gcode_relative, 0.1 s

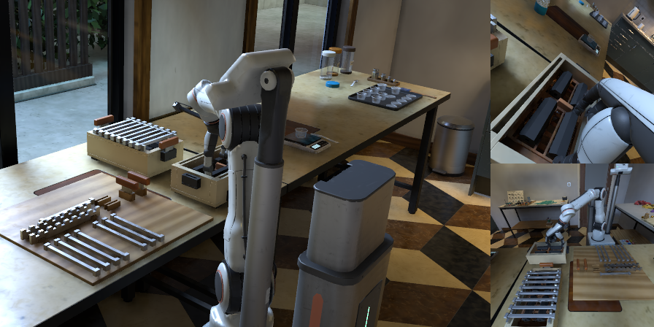R 467 -462 90, 0 6 -100, -3 -100 -6, 56, tips 21 14 177, 21 118 178, 9 64 89, -14 60 80, -31 60 72. Base. Camera -575 1061 867, 49 -79 -38, -83 -55 8

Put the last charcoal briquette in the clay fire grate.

G91 G1 X-0.1 Y0.3 Z-0.5 A0.0 B0.0 C0.0 S40.3
M100 (thumb) 0.6 -3.6 0.4
M100 (index) -0.5 3.9 0.4
